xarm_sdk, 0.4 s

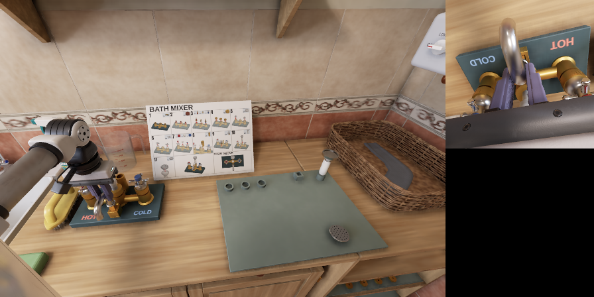R 415 528 1006, 0 0 -100, -56 83 0, 18. Base. Head 28 37. Camera 247 41 1473, 70 37 -61, 47 -88 0
arm.set_servo_cartesian([414.7, 527.6, 1006.5, 179.9, 0.1, -145.7])
arm.set_gripper_position(136)
base.move(0.0, 0.0, 0.0)
head.move(27.9, 37.3)

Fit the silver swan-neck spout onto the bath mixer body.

arm.set_servo_cartesian([414.0, 527.3, 995.4, 179.9, 0.1, -145.7])
arm.set_gripper_position(4)
base.move(-0.1, -0.1, 0.0)
